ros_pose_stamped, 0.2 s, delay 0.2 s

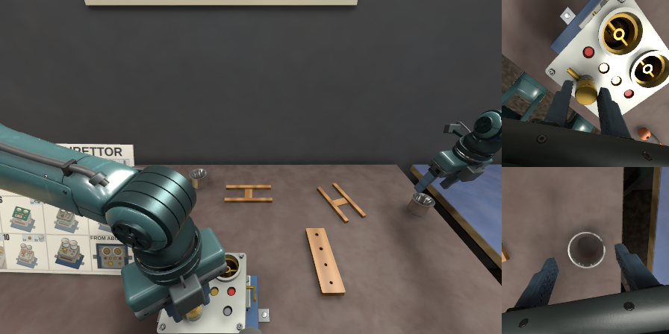R 580 -500 105, 22 4 -98, 18 -98 0, 72. L 263 89 155, 0 0 -100, 53 -85 0, 32. Base. Head 0 37. Camera 116 0 519, 80 0 -60, 0 -100 0
right_pose: {position: {x: 0.5801, y: -0.4996, z: 0.1048}, orientation: {x: -0.990, y: -0.089, z: -0.111, w: 0.012}}
right_gripper: {position: 0.0722}
left_pose: {position: {x: 0.2633, y: 0.0893, z: 0.1545}, orientation: {x: -0.961, y: -0.277, z: -0.002, w: 0.000}}
left_gripper: {position: 0.0320}
base: {forward: 0.0000, left: 0.0000, turn_left: 0.000}
head: {pan: -0.002, tilt: 0.646}

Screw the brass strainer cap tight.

right_pose: {position: {x: 0.5802, y: -0.4995, z: 0.1049}, orientation: {x: -0.990, y: -0.090, z: -0.111, w: 0.012}}
left_pose: {position: {x: 0.2625, y: 0.0890, z: 0.1546}, orientation: {x: -0.940, y: -0.340, z: -0.002, w: -0.001}}
left_gripper: {position: 0.0000}
base: {forward: -0.0001, left: 0.0000, turn_left: 0.000}
